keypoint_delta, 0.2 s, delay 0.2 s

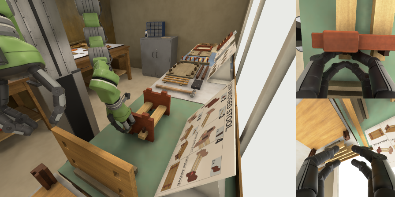R -210 160 194, 27 92 -29, 83 -7 55, 26, tips 19 -21 147, 18 21 147, -18 21 146, -18 -20 147. L -117 413 434, 10 97 21, 89 1 -46, 3, tips 19 8 146, 18 -11 146, -18 -5 145, -18 4 145. Base. Camera 485, -2 52 85, 100 4 0

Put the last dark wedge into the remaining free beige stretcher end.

R501500499495501498503501503t500500500i500500500m500500500r500500500 L500495500495500503503500499t500469480i500544468m500539469r500460468
